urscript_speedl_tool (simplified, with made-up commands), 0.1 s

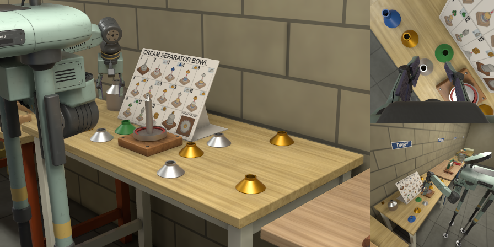R -277 479 1886, -10 93 35, 99 5 15, 58. Base. Camera 645, -1 31 95, 100 3 0

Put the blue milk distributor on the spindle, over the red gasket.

speedl(in_tool([0.131, -0.147, 0.117, 0.01, -0.30, -0.13]), a=5)
rq_move(131)
set_base([0.000, 0.000, 0.00])
